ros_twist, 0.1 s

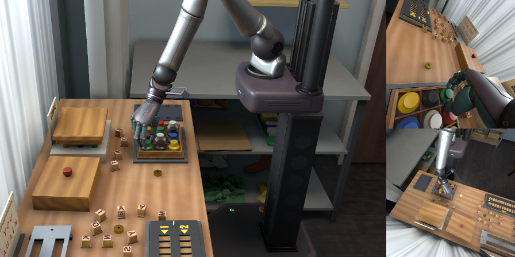R 474 174 858, 1 1 -100, 59 81 2, 33, tips 15 23 125, 24 70 125, 7 71 126, -10 40 64, -22 40 56. Base. Camera 465 1538 1693, -9 -86 -50, -100 8 5

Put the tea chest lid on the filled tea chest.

twist: {linear: {x: 0.080, y: 0.074, z: 0.146}, angular: {x: 0.00, y: 0.00, z: -0.17}}
gripper: {position: 0.033}
thumb: {thumb_x: 0.000, thumb_y: 0.000, thumb_z: 0.000}
index: {index_x: 0.000, index_y: 0.000, index_z: 0.000}
middle: {middle_x: 0.000, middle_y: 0.000, middle_z: 0.000}
ring: {ring_x: 0.000, ring_y: -0.002, ring_z: 0.012}
little: {little_x: -0.003, little_y: -0.003, little_z: 0.012}
cmd_vel: {linear: {x: 0.000, y: 0.000}, angular: {z: 0.00}}
